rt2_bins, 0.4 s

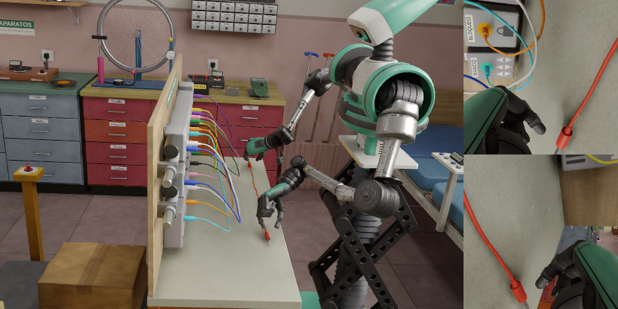R 356 -373 861, 2 -67 -74, 100 3 -1, 16, tips 15 25 124, 16 68 125, 7 44 75, -10 40 66, -21 39 60. L 345 191 864, -1 69 -72, -100 0 0, 15, tips 15 -26 124, 15 -68 125, 6 -44 74, -10 -40 66, -21 -40 59. Base. Camera 561 1454 1590, -6 -93 -36, -100 4 6

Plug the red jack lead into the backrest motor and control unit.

0 133 129 118 128 128 124 214 128 129 128 128 128 128 128 128 128 128 128 128 128 128 128 133 129 117 128 128 132 215 128 127 128 128 129 128 128 128 128 128 128 128 128 128 128 128 128 128
